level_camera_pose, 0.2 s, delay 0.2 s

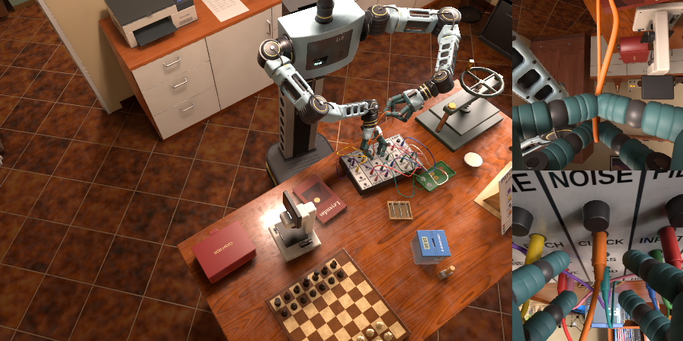R 448 1415 936, 19 76 -62, 95 0 30, 39, tips 18 -29 131, 19 27 131, -19 25 131, -19 -25 131. L 447 1148 946, -83 50 -25, 29 0 -96, 0, tips 19 5 109, 19 -6 108, -19 -7 129, -19 6 129. Base. Camera 2265, -5 85 52, 100 6 0
R612854484519576438595500530039t500500500i500500500m500500500r500500500 L612787486417550475529500404000t500500500i500500500m500500500r500500500 B500500500

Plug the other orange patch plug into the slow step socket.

R611842486519576438595500530049t500496500i500506500m500507500r500493500 L613789483t500487489i500518481m500504498r500497499
